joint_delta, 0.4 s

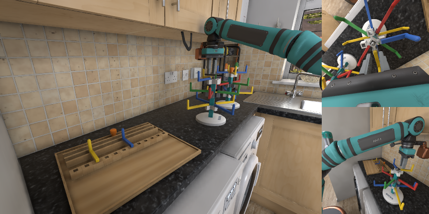R joints -5 15 57 0 108 12, 771 57 280, 0 0 -100, 13 99 0, 22. Base. Camera 132 698 363, 85 -43 -31, -46 -89 -2

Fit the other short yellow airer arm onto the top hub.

R450420605503487549500 B500500500
